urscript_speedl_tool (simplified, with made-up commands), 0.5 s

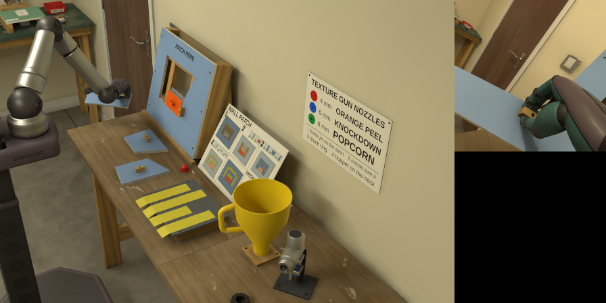R -486 1172 2365, 3 82 57, 13 -57 81, 9, tips 16 32 125, 23 56 126, 4 56 125, -13 55 122, -28 52 110. Base. Camera 1334, 0 53 85, 100 -1 0

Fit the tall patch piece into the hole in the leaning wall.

speedl(in_tool([-0.036, -0.020, -0.058, -0.45, -0.07, 0.93]), a=5)
rq_move(255)
set_thumb([0.000, 0.000, 0.000])
set_index([0.000, 0.000, 0.000])
set_middle([-0.001, 0.003, 0.002])
set_ring([0.000, 0.000, 0.000])
set_little([0.000, 0.000, 0.000])
set_base([0.000, 0.000, 0.000])
